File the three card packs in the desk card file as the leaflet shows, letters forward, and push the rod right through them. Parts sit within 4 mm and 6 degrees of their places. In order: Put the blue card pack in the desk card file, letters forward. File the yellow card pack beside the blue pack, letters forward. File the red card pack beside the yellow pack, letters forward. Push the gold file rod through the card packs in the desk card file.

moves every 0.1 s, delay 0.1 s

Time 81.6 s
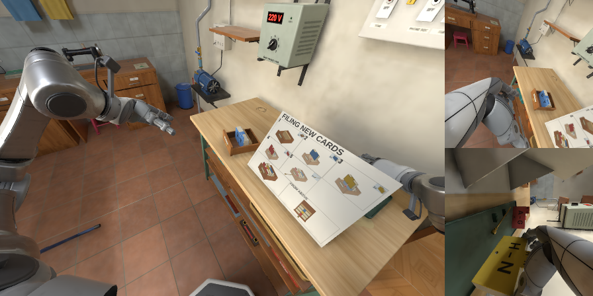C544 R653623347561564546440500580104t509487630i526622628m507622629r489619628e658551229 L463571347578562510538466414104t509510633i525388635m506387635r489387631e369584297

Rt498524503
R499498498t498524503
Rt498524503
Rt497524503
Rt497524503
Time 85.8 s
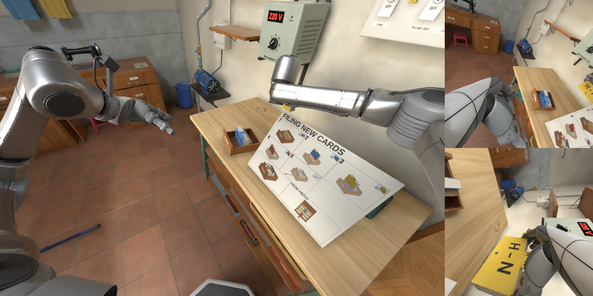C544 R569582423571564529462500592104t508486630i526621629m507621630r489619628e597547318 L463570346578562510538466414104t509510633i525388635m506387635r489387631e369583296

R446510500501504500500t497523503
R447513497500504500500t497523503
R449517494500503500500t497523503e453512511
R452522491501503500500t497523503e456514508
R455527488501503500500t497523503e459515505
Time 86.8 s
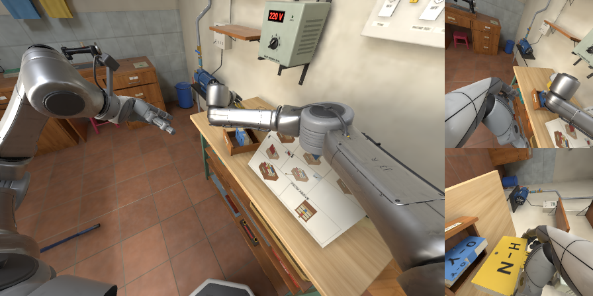C544 R523604416574564521473500596104t508486630i526621629m507621630r489619628e559562325 L463570346578562510538466414104t509510633i525388635m506387635r489387631e370583297

R492515493t497522503
R497508496t497522503
R499502497t497522503
Rt497522503
Rt497522503
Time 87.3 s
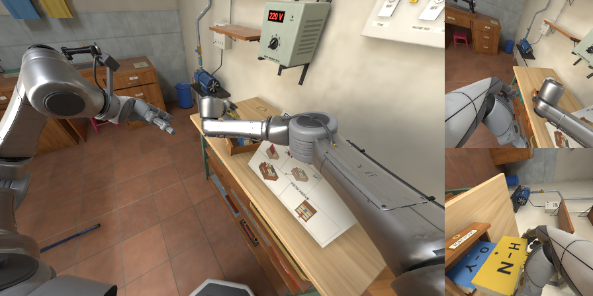C544 R519611414575563520474500597104t508486630i526621629m507621630r489619628e557565324 L463570346578562510538466414104t509510633i525388635m506387635r489387631e370583297

Rt497522503
Rt497522503i498481505
Rt497522503
Rt497522503
Rt497522503i498482505
Rt497522503
R501499498500501500500t497522503
R503499498t497522503
Rt497522503
Rt497522503
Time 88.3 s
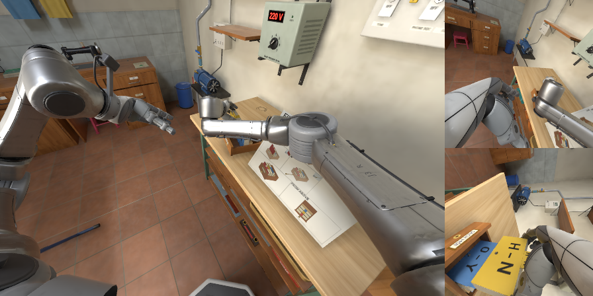C544 R520611414575563520475500597104t508486630i526621629m507621630r489619628e557565324 L463570346578562510538466414104t509510633i525388635m506387635r489387631e370583297

Rt497522503
Rt497522503
R501499498t497522503
R502504499501499500500t497522503
R503510499502499500500t497522503i498481505
R504516498503499501500t497522503
R503519498503500501500t497522503
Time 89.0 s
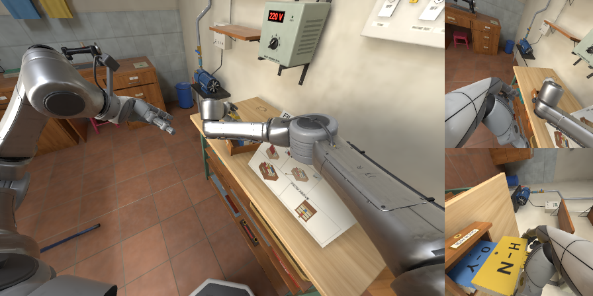C544 R520614414575563521474498597104t508486630i526621629m507621630r489619628e558568324 L463570346578562510538466414104t509510633i525388635m506387635r489387631e370583297

R502520497503500501500t497522503e498513496
R501518497504500501500t497522503e497511497
R501515497504500501500t497522503
R501512497503500501500t497522503
R501509497t497522503
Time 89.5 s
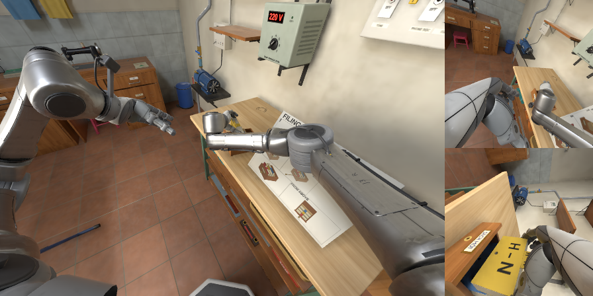C544 R521624414574563525474492596104t508486630i526621629m507621630r489619628e558574322 L463570346578562510538466414104t509510633i525388635m506387635r489387631e370583296

R502507497t497521502
R502505497t497521502
R502502497t497521502
R501500498498500500500t497521502
R500500499497500500500t497521503
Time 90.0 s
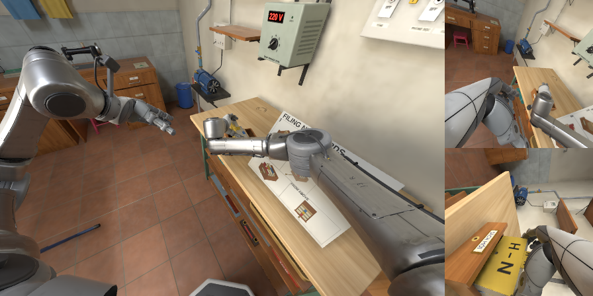C544 R521628413574563526474491596104t508487630i526621629m507621630r489619628e559576322 L463570346578562510538466414104t509510633i525388635m506387635r489387631e370583296

R500501500497500499500t497521503
R500503500496500499500t497521503
R500507501496500499500t497521503
R499511501497500498500t497521503
R501513500t497521503
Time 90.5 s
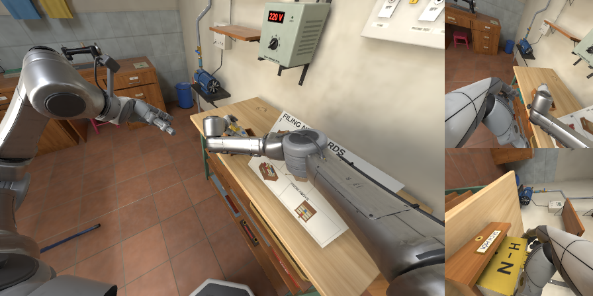C544 R521631414575563521474498597104t508486630i526621629m507621630r489619628e554577321 L463570346578562510538466414104t509510633i525388635m506387635r489387631e370583296

R502512499t497521503
R505510500t497521503
R505509500t497521503
R504506499t497521503
R502503498t497521503
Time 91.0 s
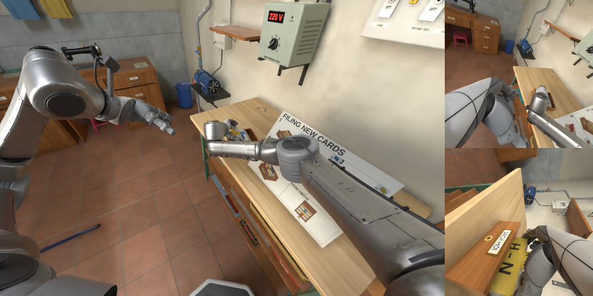C544 R522637415576562521474499597104t508486630i526620629m507620630r489619628e552581320 L463570346578562510538466414104t509510633i525388635m506387635r489387631e370583296

Rt497521503
Rt497521503
R501499499t497521503
Rt497521503
Rt497522503
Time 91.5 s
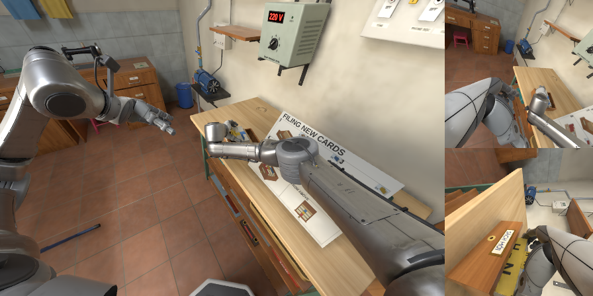C544 R522638415575562521474499596104t508485629i526621629m507621630r489619628e552581320 L463570346578562510538466414104t509510633i525388635m506387635r489387631e370583297

Rt498516503i498486504m500494501
Rt499505501i499495502m500498500
Rt500499500i500501500m500501500
Rm500501499r500501499
Rt500499499i500500499m500501499r500502499
Ri500499499
R501497498t500498499i500502498m500503498r500504498
R501491498t499491497i499508494m500507495r500508494
R500483498t498485492i499514489m500510492r500512490
R501473498t498485490i499515488m500512491r500513489e504483505
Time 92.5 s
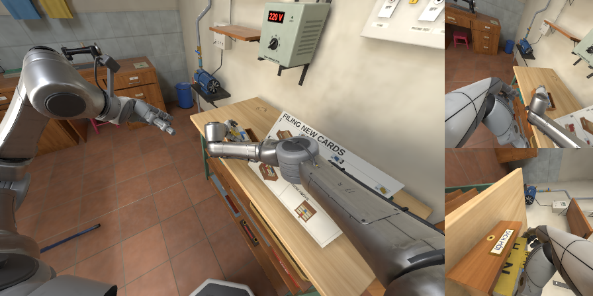C544 R522636415576562521474499596104t507478627i525628624m507627626r489626624e553579321 L463570346578562510538466414104t509510633i525388635m506387635r489387631e370583296

R503465500500500500500t499489491m499510492r500508493e507478506
R505459503500499500500i500504497r500507494e508476507
R508457506500498500500t500495496i500500501e512476505
R510453511500496501500i500498502e512474506
R513451515499495501500e513471504
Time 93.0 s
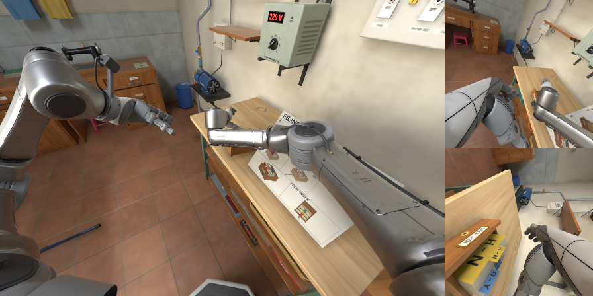C544 R524617417575562523471499596104t506464617i525640615m506639616r489639613e561566324 L463570346578562510538466414104t509510633i525388635m506387635r489387631e370583296

R513449518499494501500
R512448519500493501500
R510448520500491501500
R509449521500490501500
R508450522500489501500
